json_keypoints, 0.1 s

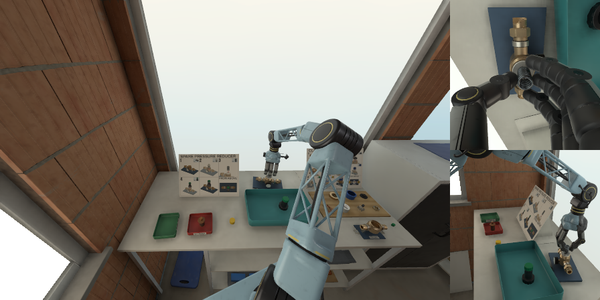R 677 -432 126, -10 6 -99, -81 58 12, 20, tips 0 -23 175, 30 9 177, 0 20 178, -30 8 178. Camera 23 171 858, 78 -30 -55, -36 -93 0
{"arm": {"points": [689.1, -439.1, 244.8, 692.6, -443.6, 123.2, 660.4, -420.4, 128.0], "thumb": [0.0, -23.2, 175.4], "index": [30.3, 9.1, 177.5], "middle": [0.0, 20.1, 178.1], "ring": [-30.3, 7.6, 177.5]}}

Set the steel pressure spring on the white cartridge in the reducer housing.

{"arm": {"points": [689.1, -439.2, 245.6, 686.7, -439.5, 124.9, 666.3, -424.8, 128.0], "thumb": [0.0, -22.2, 175.4], "index": [30.3, 8.8, 177.3], "middle": [0.0, 18.1, 178.1], "ring": [-30.3, 7.5, 177.6]}}
